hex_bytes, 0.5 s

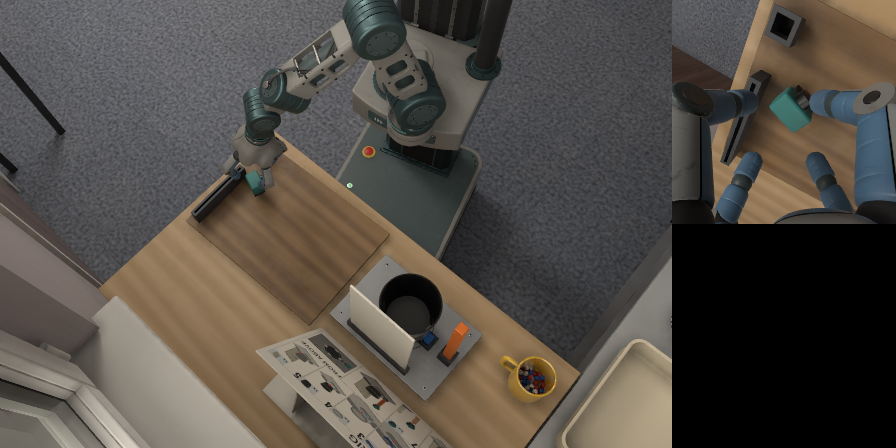R -262 1282 729, -23 97 5, 47 16 -87, 70, tips 0 -45 157, 44 0 158, 0 45 157, -45 0 158. Base. Camera 1405, -5 91 41, 100 5 0

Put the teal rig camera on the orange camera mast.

8127FA88683D82285A8F7800800800800800800800800800800800800800800800
